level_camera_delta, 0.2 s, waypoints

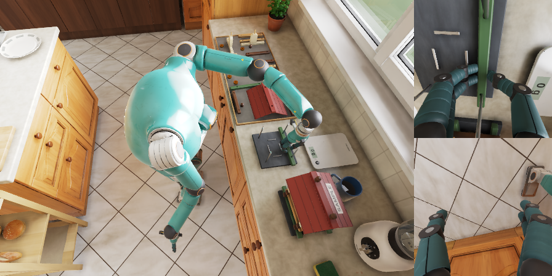R -187 1452 155, 1 100 0, 8 0 100, 126, tips 0 -75 146, 12 74 147, -12 74 147. L 385 933 484, -6 100 -2, 99 6 14, 12, tips 0 14 145, 12 -15 146, -12 -15 146. Base. Camera 1866, 0 86 50, 100 0 0

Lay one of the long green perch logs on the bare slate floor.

R500500500500499501500i500500500m500500500 L499500500500500498504t500503500i500498500m500498500 B500500500
